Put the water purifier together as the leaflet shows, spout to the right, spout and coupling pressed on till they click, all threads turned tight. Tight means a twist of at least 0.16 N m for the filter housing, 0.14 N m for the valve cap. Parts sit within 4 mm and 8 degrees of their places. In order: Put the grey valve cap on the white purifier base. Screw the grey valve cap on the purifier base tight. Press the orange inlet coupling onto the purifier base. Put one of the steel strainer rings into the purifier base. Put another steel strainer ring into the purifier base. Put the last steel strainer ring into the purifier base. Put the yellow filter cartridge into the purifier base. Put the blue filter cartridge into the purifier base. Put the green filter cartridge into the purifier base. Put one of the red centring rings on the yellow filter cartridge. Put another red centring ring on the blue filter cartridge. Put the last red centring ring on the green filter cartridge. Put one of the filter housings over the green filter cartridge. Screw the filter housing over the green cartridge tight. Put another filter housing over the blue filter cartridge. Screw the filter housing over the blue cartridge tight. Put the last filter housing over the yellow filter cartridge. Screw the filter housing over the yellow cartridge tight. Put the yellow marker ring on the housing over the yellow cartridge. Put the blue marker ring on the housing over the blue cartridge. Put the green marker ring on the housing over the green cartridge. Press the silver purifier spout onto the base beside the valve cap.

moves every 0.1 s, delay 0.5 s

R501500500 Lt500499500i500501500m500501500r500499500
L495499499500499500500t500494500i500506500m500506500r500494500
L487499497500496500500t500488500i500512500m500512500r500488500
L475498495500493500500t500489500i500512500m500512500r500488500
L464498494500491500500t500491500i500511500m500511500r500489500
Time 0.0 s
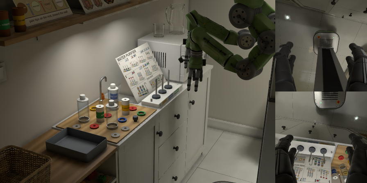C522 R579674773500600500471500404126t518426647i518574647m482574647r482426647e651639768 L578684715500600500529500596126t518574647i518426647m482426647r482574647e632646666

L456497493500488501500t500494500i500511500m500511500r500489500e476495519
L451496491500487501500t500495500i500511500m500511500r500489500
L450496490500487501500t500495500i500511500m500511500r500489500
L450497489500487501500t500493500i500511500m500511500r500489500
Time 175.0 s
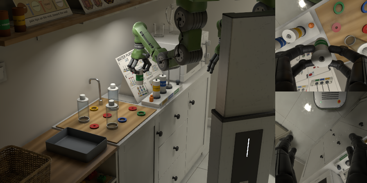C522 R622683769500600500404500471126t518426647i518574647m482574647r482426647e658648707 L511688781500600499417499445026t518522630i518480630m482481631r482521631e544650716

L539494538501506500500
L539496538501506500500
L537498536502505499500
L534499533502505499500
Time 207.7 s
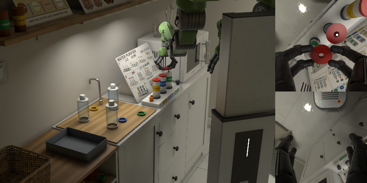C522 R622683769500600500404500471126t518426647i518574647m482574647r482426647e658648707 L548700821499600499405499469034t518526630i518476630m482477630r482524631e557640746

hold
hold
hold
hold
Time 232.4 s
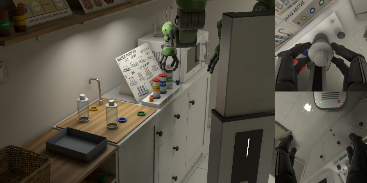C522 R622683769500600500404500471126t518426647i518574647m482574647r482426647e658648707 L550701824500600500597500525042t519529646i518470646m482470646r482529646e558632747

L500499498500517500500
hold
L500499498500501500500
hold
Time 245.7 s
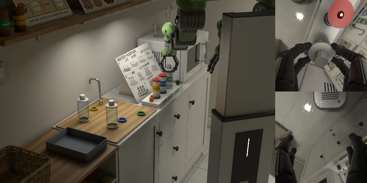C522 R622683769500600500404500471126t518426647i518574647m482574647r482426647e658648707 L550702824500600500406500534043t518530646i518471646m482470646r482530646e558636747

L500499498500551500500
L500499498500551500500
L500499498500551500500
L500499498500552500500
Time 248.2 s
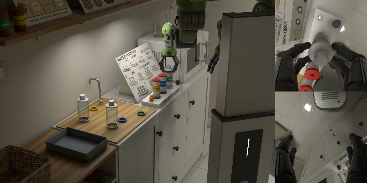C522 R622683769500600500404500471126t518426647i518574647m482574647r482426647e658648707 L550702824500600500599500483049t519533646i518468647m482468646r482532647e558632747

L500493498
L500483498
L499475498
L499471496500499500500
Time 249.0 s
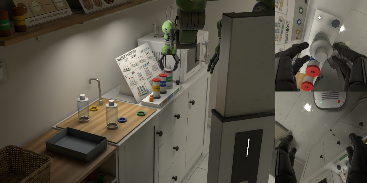C522 R622683769500600500404500471126t518426647i518574647m482574647r482426647e658648707 L550695824500600500599500483058t518537646i518463647m482463646r482536647e558630747

L470495454499481500500e489519466
L469498455499481500500e490515468
L468500456498480500500
L467501456498480500500
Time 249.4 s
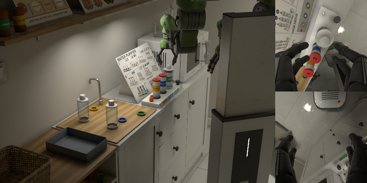C522 R622683769500600500404500471126t518426647i518574647m482574647r482426647e658648707 L543687812500600501600500500059t518538646i518462647m482463646r482537647e556634738

L467502456499480500500
L467502456499480500500
L467502456498480500500
L467502456498480500500
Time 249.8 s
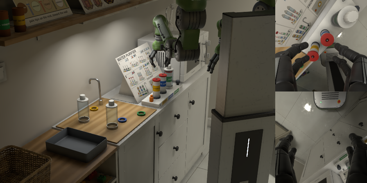C522 R622683769500600500404500471126t518426647i518574647m482574647r482426647e658648707 L532686796500600501597500525059t518538646i518462647m482463646r482537647e552641723

L467502456499480500500
L468502456499480500500
L468502456499481500500
L468502456499481500500
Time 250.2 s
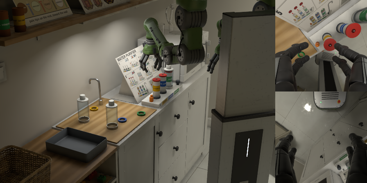C522 R622683769500600500404500471126t518426647i518574647m482574647r482426647e658648707 L516686775500600501584499555059t518538646i518462647m482463646r482537647e549645709

L467502456499480501500
L467502456498480501500
L468502455499480500500
L469502455499480500500
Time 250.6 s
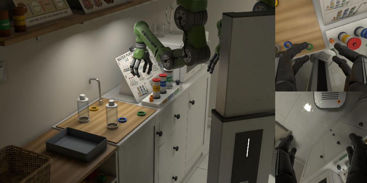C522 R622683769500600500404500471126t518426647i518574647m482574647r482426647e658648707 L503687756501600501565499576059t518538646i518462647m482463646r482537647e548647699

L471502455499481500500
L473501454499481501500
L475501453499480501500
L477501452499480501500
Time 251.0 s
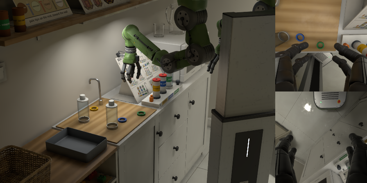C522 R622683769500600500404500471126t518426647i518574647m482574647r482426647e658648707 L489688737501600501539499592059t518538646i518462647m482463646r482537647e547648692

L480501452499481500500
L483501453499482500500
L487501459499485501500
L492501470499489501500
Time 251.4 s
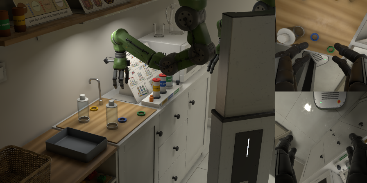C522 R622683769500600500404500471126t518426647i518574647m482574647r482426647e658648707 L478689717500600501511499599059t518538646i518462647m482463646r482537647e545649687

L496500482499493500500
L499499493
hold
hold
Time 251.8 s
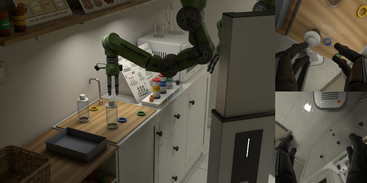C522 R622683769500600500404500471126t518426647i518574647m482574647r482426647e658648707 L471689699500600500486500599059t518538646i518462647m482463646r482537647e543649683

Le504493499
Le504493499
hold
L501499499
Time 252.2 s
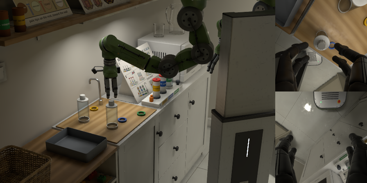C522 R622683769500600500404500471126t518426647i518574647m482574647r482426647e658648707 L470689696500600500482500598059t518538646i518462647m482463646r482537647e542649682

hold
L501503499
L501510500
L501517500
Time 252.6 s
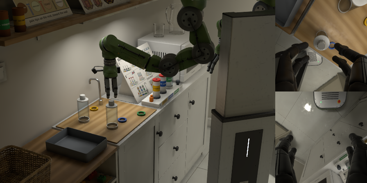C522 R622683769500600500404500471126t518426647i518574647m482574647r482426647e658648707 L470689696500600500482500598059t518538646i518462647m482463646r482537647e543648682

L501522500
L501525500501500501500
L501526500
L501522499t500495500i500505500m500505500r500495500
L501517499
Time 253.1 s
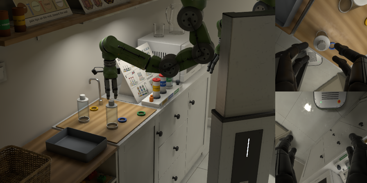C522 R622683769500600500404500471126t518426647i518574647m482574647r482426647e658648707 L470694696501600500482501598059t518538646i518462647m482463646r482537647e543650682

L501510499t500495500i500505500r500495500
L501504499t500496500i500505500m500505500r500495500
Lt500496500i500505500m500505500r500495500
Lt500496500i500505500r500499500
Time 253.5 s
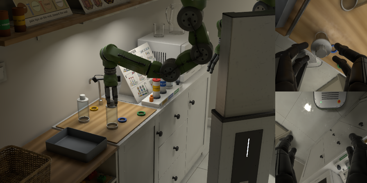C522 R622683769500600500404500471126t518426647i518574647m482574647r482426647e658648707 L470703696500600500482500598059t518538646i518462647m482463646r482537647e544656681

Lt500498500i500504499r500496499
Lt500493498i500511497m500511497r500487497
L501495499t500487497i500518495m500518495r500479495
L501488499t500486496i500520494m500520494r500478494
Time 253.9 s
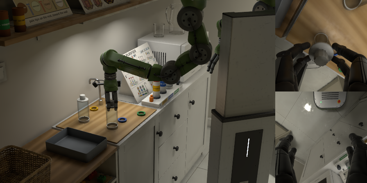C522 R622683769500600500404500471126t518426647i518574647m482574647r482426647e658648707 L470707696500600500482500598046t518531646i518469647m482469647r482532647e545657681

L501483500
L501483500m500520495
L502487500
L501493499
hold
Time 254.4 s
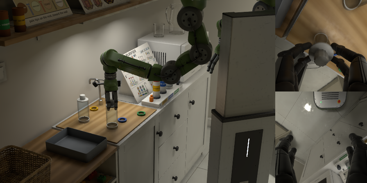C522 R622683769500600500404500471126t518426647i518574647m482574647r482426647e658648707 L470705696500600500482500598043t519529646i518471646m482470646r482530646e545656681

hold
hold
hold
L502499500
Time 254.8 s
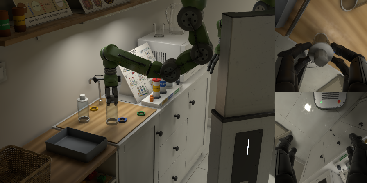C522 R622683769500600500404500471126t518426647i518574647m482574647r482426647e658648707 L470700696500600500482500598042t519529646i518471646m482470646r482530646e544654681

L503499500
hold
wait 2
L504496508500496500500
L507492519500491500500
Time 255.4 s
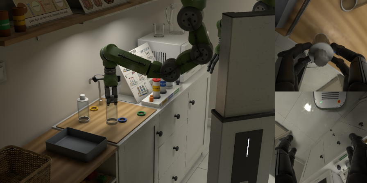C522 R622683769500600500404500471126t518426647i518574647m482574647r482426647e658648707 L470700696500600500482500598042t519529646i518471646m482470646r482530646e544654681

L511488531500485500500
L515486540500480500500
L519484544500477500500
Re500501500 L521483546500476500500e501492511
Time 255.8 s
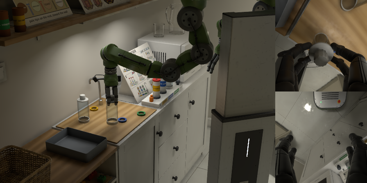C522 R622683769500600500404500471126t518426647i518574647m482574647r482426647e658648707 L471700698500600500480500598042t519529646i518471646m482470646r482530646e545654682

L523482545501476500500
L526483544501475499500
L527483543501475499500
L527483544501476500500
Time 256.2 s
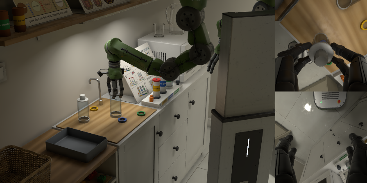C522 R622683769500600500404500471126t518426647i518574647m482574647r482426647e658648707 L478694716500600499450500587042t519529646i518471646m482470646r482530646e545653685

L527484543500476500500
L527483544500476499500
L528483543501476499500
L528482542501476500500
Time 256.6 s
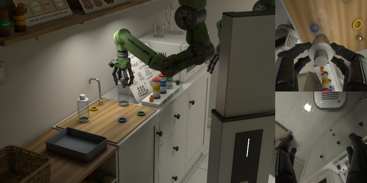C522 R622683769500600500404500471126t518426647i518574647m482574647r482426647e658648707 L487688734500600500425500566042t519529646i518471646m482470646r482530646e545651691

L528480541501475500500
L530479540501475500500
L531479538501475500500
L532479537501475499500
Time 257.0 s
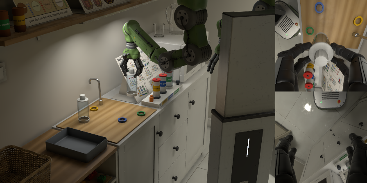C522 R622683769500600500404500471126t518426647i518574647m482574647r482426647e658648707 L499680756500600499405500531042t519529646i518471646m482470646r482530646e545646699

L534481537501474499500
L536485537501474500500
L537491537501474500500
L538496537501473500500
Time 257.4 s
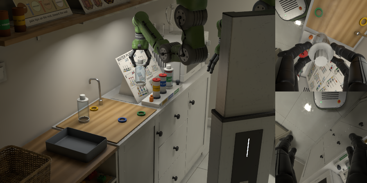C522 R622683769500600500404500471126t518426647i518574647m482574647r482426647e658648707 L510673771499600499400499499042t519529646i518471646m482470646r482530646e546638709

L537500535501475500500
L533503531501477500500
L525503523501482499500
L517502514501488499500
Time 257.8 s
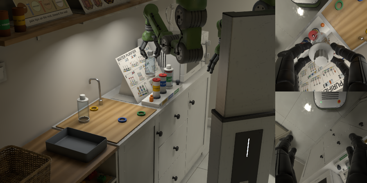C522 R622683769500600500404500471126t518426647i518574647m482574647r482426647e658648707 L524667788500600499408499461042t519529646i518471646m482470646r482530646e549632721

L508500506502494500500
hold
L500499498
hold
